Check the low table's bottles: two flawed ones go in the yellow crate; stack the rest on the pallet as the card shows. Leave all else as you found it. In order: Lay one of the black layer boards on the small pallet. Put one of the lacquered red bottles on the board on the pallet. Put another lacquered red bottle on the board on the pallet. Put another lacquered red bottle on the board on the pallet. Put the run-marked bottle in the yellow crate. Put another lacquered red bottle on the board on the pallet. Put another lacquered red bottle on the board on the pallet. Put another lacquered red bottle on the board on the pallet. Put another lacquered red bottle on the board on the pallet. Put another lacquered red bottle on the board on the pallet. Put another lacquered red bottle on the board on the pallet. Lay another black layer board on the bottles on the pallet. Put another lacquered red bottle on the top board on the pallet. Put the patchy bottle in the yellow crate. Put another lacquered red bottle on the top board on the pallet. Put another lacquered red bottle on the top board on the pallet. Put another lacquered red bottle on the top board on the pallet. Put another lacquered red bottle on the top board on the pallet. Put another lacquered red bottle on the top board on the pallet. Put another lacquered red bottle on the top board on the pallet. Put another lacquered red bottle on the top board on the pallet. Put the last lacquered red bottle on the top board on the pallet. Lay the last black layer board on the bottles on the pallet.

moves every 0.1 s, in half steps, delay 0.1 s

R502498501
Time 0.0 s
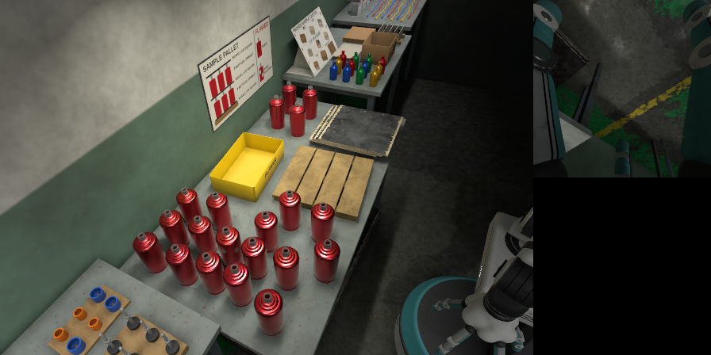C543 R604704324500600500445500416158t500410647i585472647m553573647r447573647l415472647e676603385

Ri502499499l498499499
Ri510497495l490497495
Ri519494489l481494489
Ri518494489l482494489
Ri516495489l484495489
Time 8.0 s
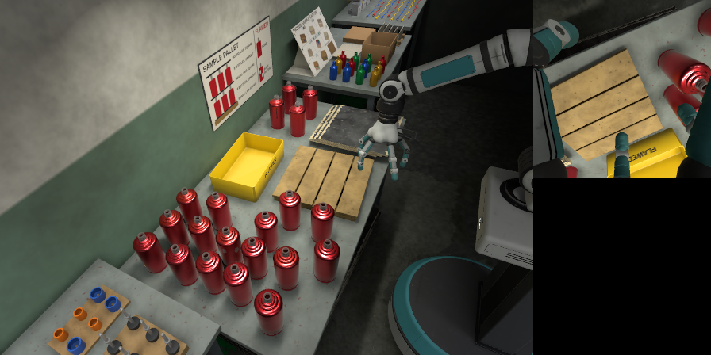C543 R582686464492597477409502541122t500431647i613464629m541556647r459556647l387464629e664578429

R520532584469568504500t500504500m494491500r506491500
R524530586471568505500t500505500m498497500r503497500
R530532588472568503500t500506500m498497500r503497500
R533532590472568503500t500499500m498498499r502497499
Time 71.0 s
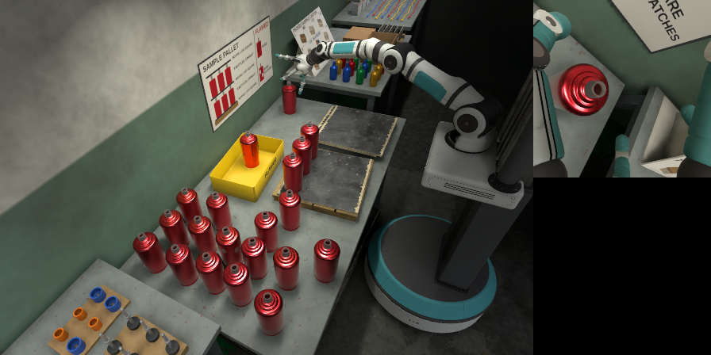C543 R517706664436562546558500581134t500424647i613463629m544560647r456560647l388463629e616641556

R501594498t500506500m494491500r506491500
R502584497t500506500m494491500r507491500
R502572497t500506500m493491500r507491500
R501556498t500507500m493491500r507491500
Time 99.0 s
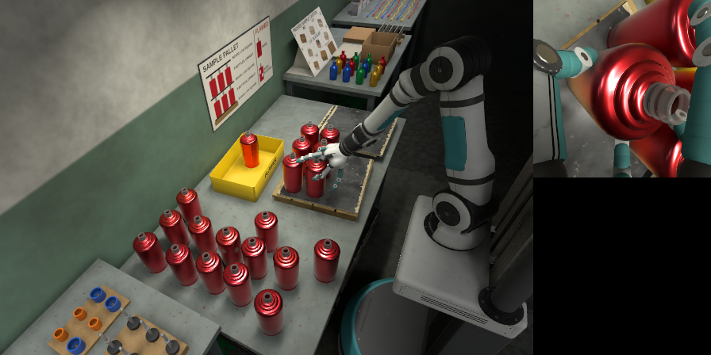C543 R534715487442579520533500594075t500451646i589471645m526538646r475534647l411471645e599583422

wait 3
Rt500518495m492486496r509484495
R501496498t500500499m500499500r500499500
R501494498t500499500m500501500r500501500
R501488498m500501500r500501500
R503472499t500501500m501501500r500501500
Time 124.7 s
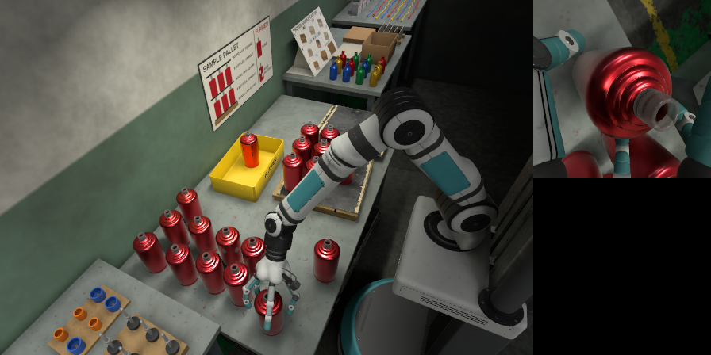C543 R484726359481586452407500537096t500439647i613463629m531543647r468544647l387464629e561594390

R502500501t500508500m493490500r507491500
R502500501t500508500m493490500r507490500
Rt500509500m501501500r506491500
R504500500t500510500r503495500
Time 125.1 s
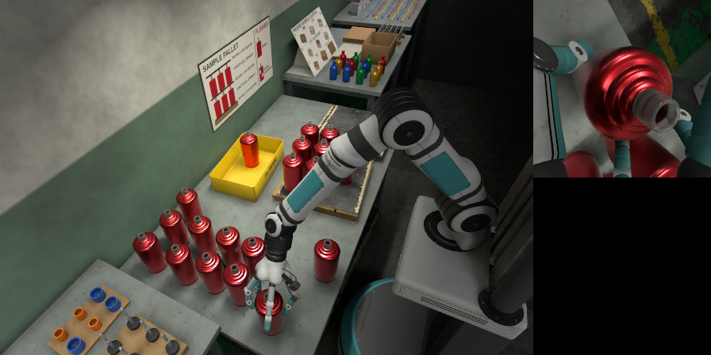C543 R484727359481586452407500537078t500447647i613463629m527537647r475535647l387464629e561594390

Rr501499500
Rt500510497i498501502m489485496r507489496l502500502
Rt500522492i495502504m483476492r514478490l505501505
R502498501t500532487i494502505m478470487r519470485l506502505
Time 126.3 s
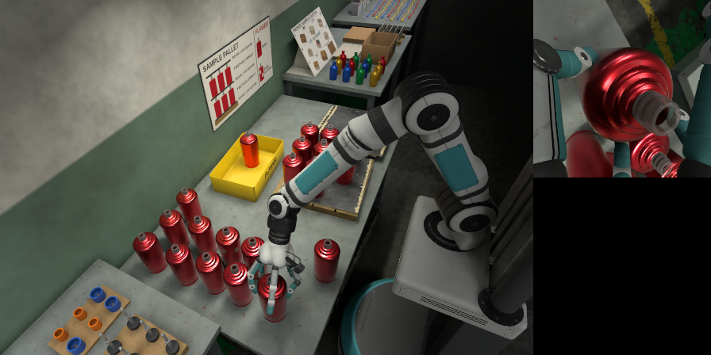C543 R489708366480586452407499538073t500451646i597469641m526536647r476533646l401468641e576585392

R538412560498506499500i493502504r518474487
R539418565500508500500
R544426573500512500500
R546436581501516498500
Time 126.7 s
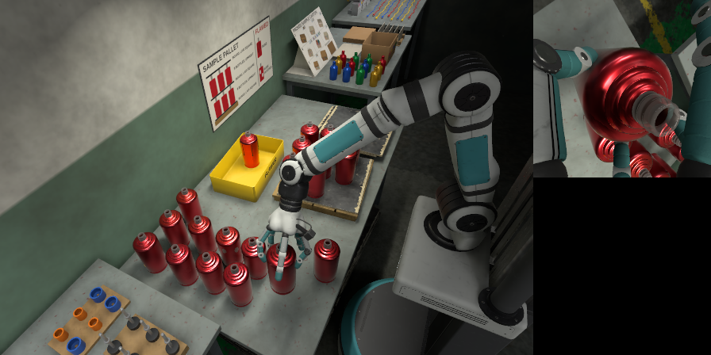C543 R498689382476585454411499545073t500451646i590471645m525536646r475532646l402468641e593578394

R546448588501520498500
R545460593500526500500
R547474598500530500500
R547484601500532500500
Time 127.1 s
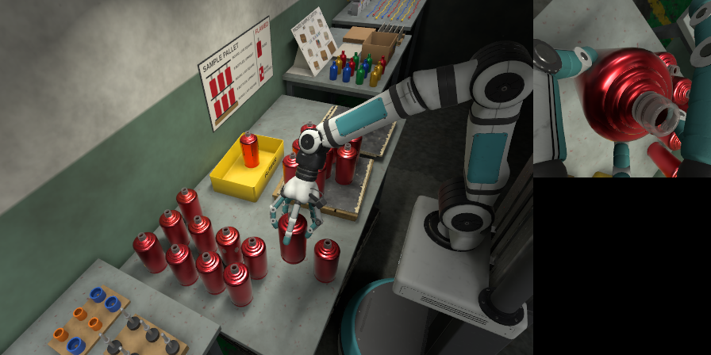C543 R506683400469585458420499559073t500451646i590471645m525536646r475532646l402468641e607576394

R547490601500534500500
R547490601500536500500
R551492599501536498500
R558496596501536498500
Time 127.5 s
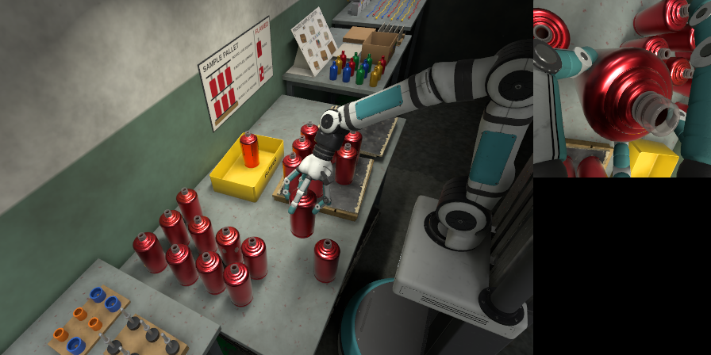C543 R517681424458585469440500580073t500451646i590471645m525536646r475532646l402468641e613575392

R561500594500536500500
R565502591500538500500
R569504589501538498500
R574508585501538498500
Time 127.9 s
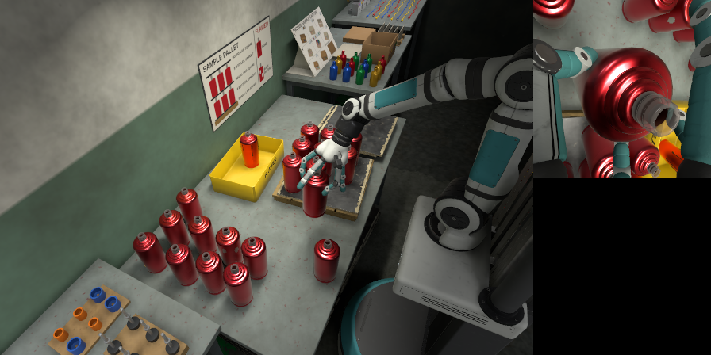C543 R529682441452585479461500592073t500451646i590471645m525536646r475532646l402468641e617575389

R577510580501538498500
R579512576501538498500
R580514575500538500500
R580516572500538500500
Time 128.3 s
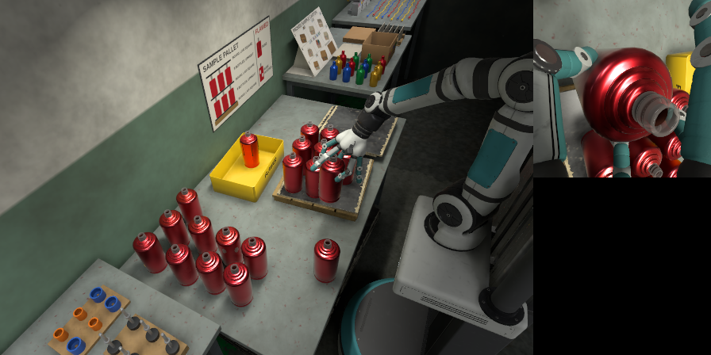C543 R546685458448585493487501599073t500451646i590471645m525537646r475532646l402468641e617575387

R575522569501538498500i499500500m484475489r518474486
R566528563501536498500
R543544548501534498500
R516560534501534498500
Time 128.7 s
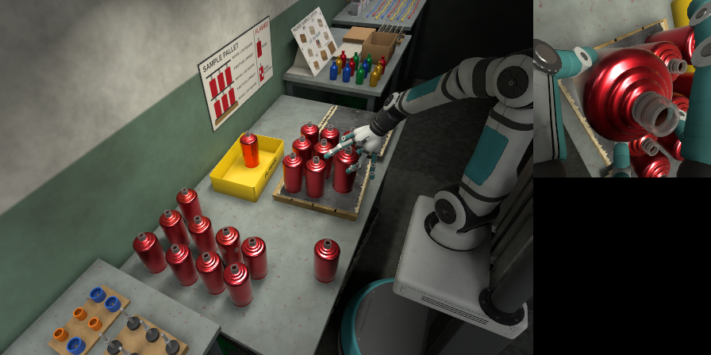C543 R559694472449585508517500599073t500451646i589471645m525537646r475532646l402468641e615575391

R496572521500532500500
R486574515500526500500
R487566517501516498500
R489554521500508500500
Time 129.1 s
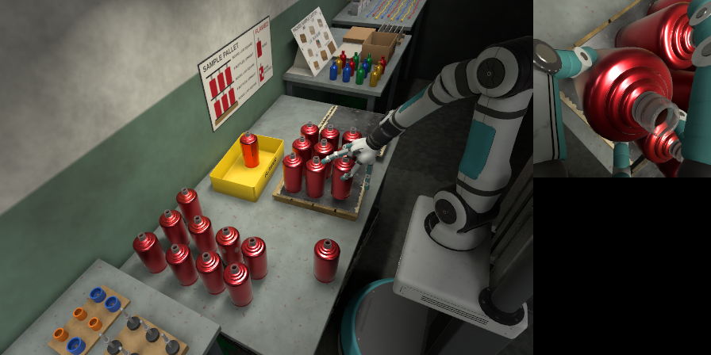C543 R557708475451586516532500595073t500451646i589471645m525536646r475532646l402468641e611577404

R494540517500504500500m485475489r519473485
R498528511
R501514503
hold
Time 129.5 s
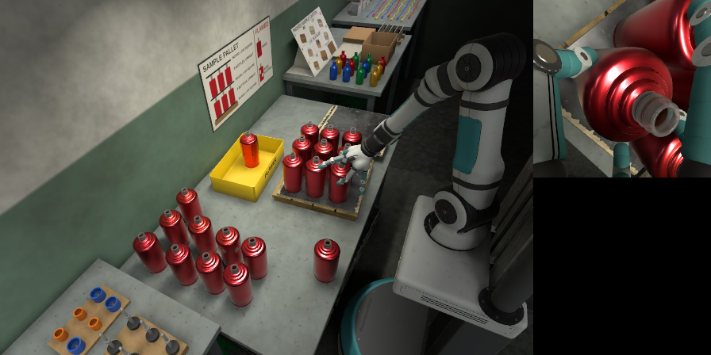C543 R555715478451586517533500594073t500451646i589471645m526536646r476532646l402468641e607578412

hold
Rm485476490
R500500500t499526492m488482494r514479491l499499499
Rt500509499m496494499r505493498l499500500
R502496501t500499500m499500500r499500500
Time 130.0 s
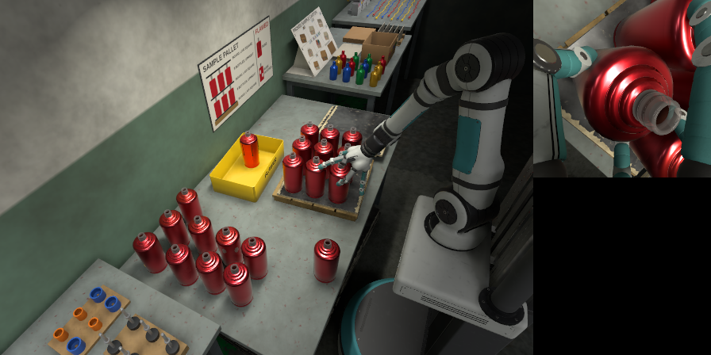C543 R555715478452586517533500594074t500450646i589471645m527536647r476533646l402468642e607579412

R503494499m500501500r499500500
R503490499r499501500
R501472498t500500499m501500500l501500501
R503452499t500498500m502502500r499502500
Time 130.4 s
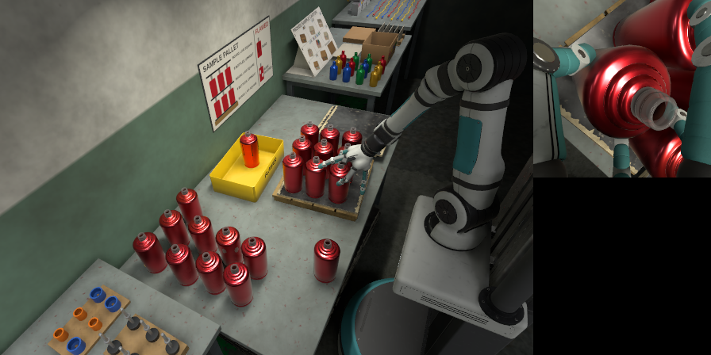C543 R555712478451586517533500594079t500448646i589471645m527538647r474534647l401468641e608578409

R507434497499504502500t500494500i508498496m505507500r495507500l496498497
R512424496497508505500t500490500i515495491m507509499r491514499l492497494
R522420502495512508500t500490500i516495491m507509500r491513500l490497492
R535426515491518511500t500495500i515495490r494509500l490497492
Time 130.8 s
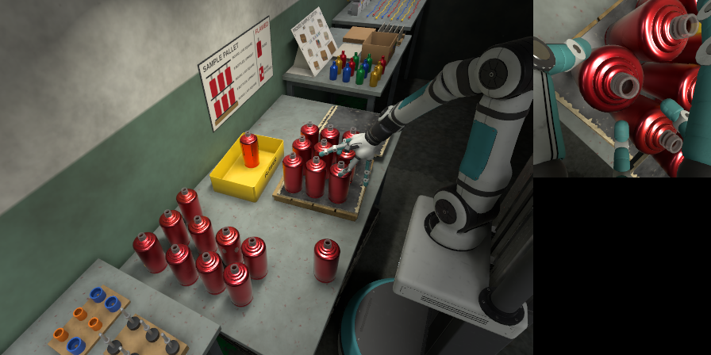C543 R558696478449584518539503592100t500438646i601467638m533546647r467545646l395466636e614576395

R544446540487524513500t500500501i510497492m502503500l493498494
R546466565486528515500t500502500i506498494l493498494
R538480581485528516500t500503500l496499496
R526486585485528516500l498499498
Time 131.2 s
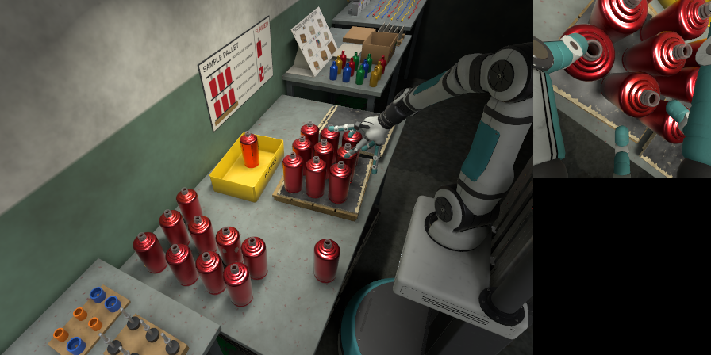C543 R567687490444580520554518582105t500439647i608465633m535548647r464548647l388464630e614576398

R509492586487530517500i506498494
R496496585488528516500l497499497
R491498570490522515500l498499498
R492498550494516510500i504499496l499500499
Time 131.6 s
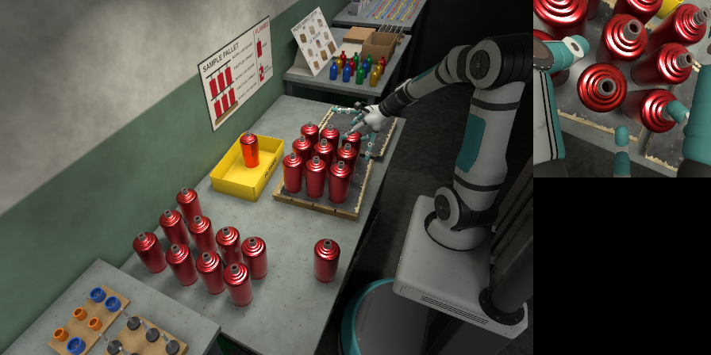C543 R567686508439576523566533567104t500440647i610464632m535548647r464548647l388464630e613578412

R497498527497510505500i504499496
hold
hold
hold
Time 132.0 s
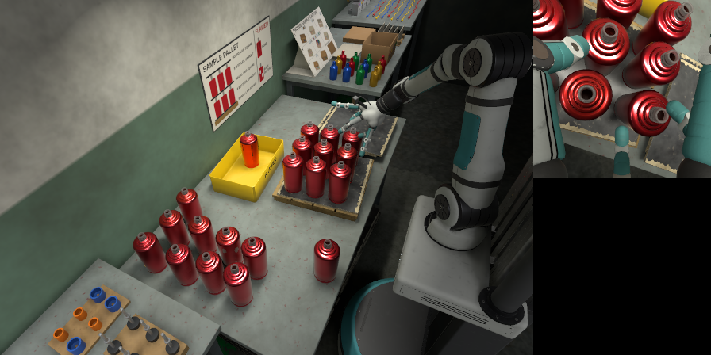C543 R567686512438575525568535564104t500440646i611464631m535548647r464548647l387464629e613579415

hold
hold
R499498497
R498498496
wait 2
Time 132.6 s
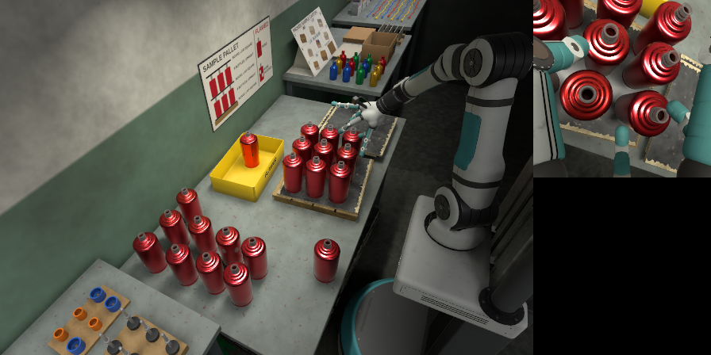C543 R566686511438575525568535564104t500440646i611464631m535548647r464548647l387464629e613579414

hold
B497499500
B488497500
B476494500
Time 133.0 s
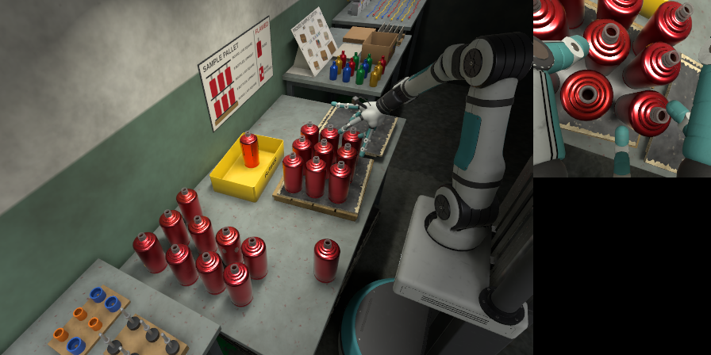C543 R569687511438575525568535564104t500440646i611464631m535548647r464548647l387464629e615579414

B463490500
B453488501
B445486501
B441485501
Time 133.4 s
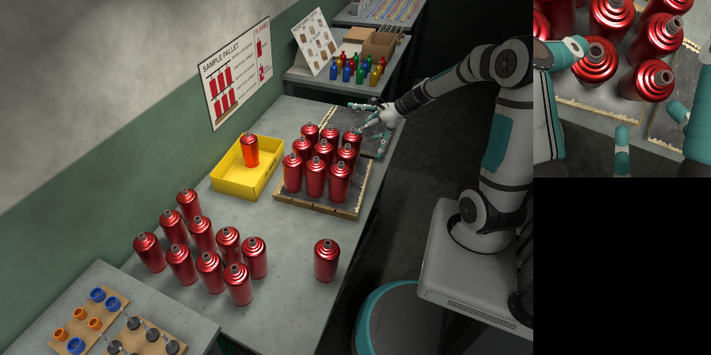C543 R591686505438575525568535564104t500440646i611464631m535548647r464548647l387464629e634579409

B440484501
B442485501
B446486500
B453488500
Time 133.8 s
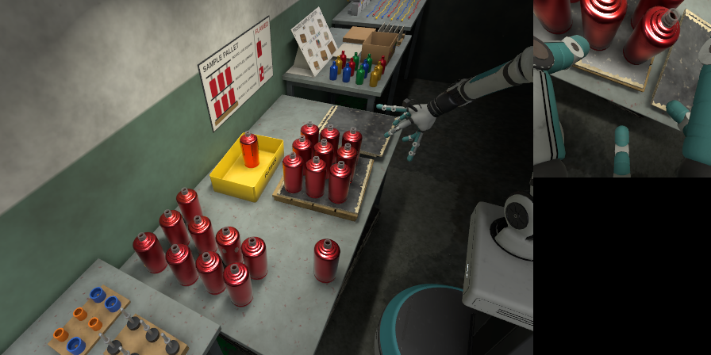C543 R615686499438575525568535564104t500440646i611464631m535548647r464548647l387464629e660579403

B463490500
B475493500
B488497500
hold
